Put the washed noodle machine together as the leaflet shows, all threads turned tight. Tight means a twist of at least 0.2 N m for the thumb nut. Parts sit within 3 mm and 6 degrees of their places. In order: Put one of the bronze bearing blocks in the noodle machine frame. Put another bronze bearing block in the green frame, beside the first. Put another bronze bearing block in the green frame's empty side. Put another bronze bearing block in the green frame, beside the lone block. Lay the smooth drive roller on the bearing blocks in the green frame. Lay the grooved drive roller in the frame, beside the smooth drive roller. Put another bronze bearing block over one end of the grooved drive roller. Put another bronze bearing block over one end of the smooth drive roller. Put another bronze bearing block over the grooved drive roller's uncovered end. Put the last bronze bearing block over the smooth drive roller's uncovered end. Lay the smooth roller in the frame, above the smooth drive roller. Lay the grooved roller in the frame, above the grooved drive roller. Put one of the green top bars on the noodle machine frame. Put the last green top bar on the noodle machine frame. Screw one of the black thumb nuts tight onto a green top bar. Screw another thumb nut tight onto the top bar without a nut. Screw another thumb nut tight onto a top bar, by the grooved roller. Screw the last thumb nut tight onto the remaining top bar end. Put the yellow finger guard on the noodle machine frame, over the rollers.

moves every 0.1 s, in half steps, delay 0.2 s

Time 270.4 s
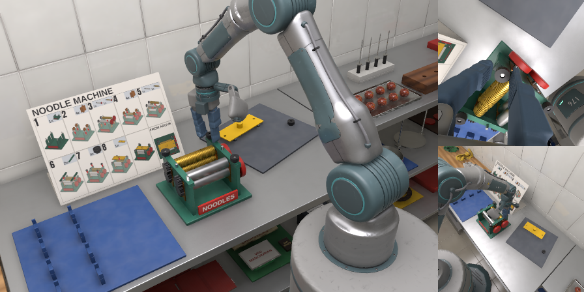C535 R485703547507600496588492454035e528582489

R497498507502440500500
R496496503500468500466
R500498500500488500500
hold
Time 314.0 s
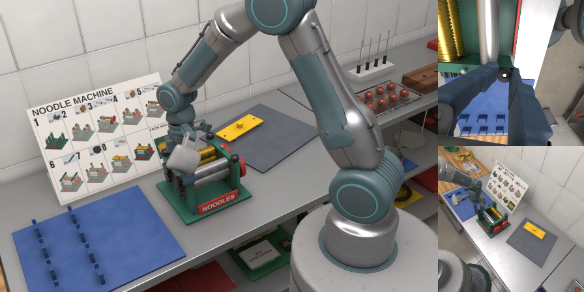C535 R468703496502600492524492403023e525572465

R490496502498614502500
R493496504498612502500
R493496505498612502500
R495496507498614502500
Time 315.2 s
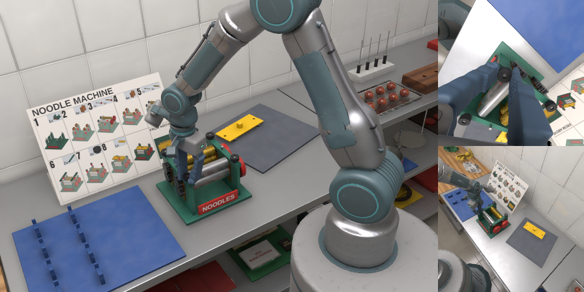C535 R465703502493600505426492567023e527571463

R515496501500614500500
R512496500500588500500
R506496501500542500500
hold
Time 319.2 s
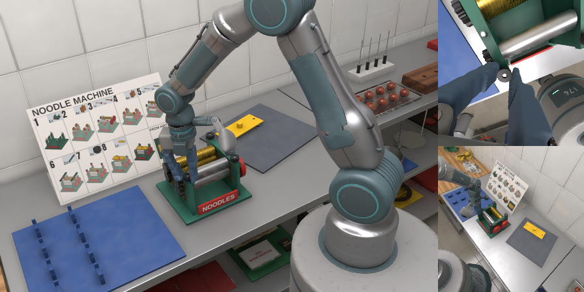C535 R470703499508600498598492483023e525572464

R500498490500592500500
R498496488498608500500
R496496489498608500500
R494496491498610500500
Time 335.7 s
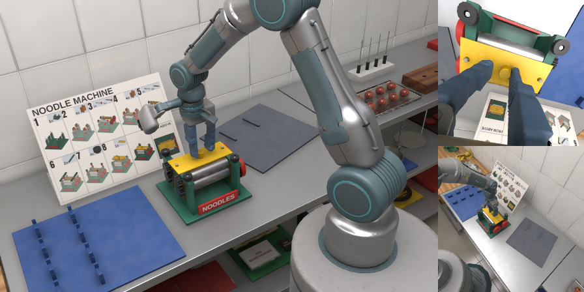C535 R472700523499600500415499448034e529574473

R514408479
R511426484
R508450488
R505474493
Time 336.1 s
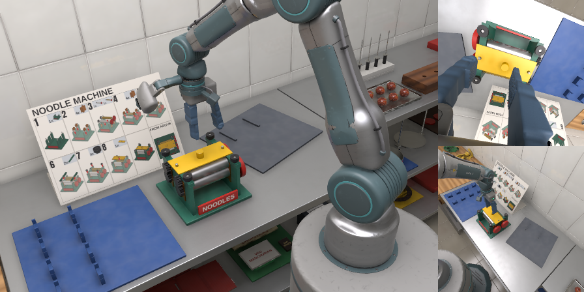C535 R474682519499600500415499448060e538567464

hold
R502498500
hold
hold
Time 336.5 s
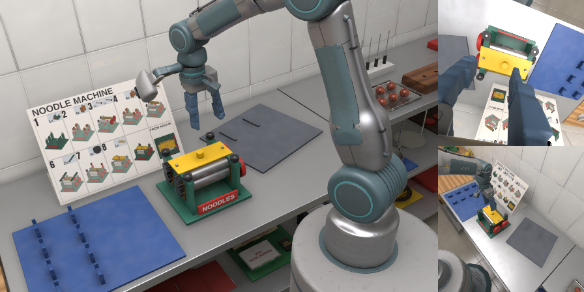C535 R475673517499600500415499448060e541565461

hold
hold
hold
hold
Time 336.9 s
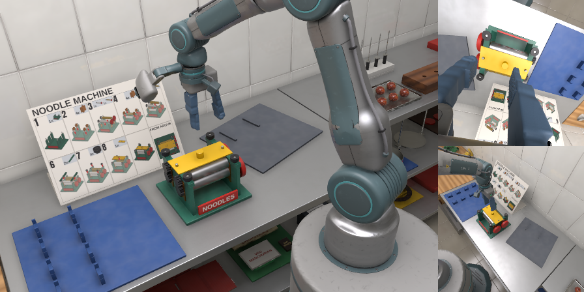C535 R475673517499600500415499448060e541565461

hold
hold
hold
hold
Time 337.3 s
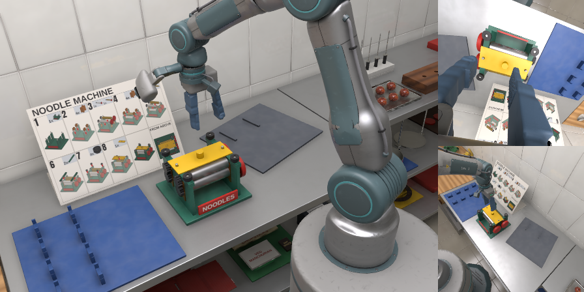C535 R475673517499600500415499448060e541565461

done
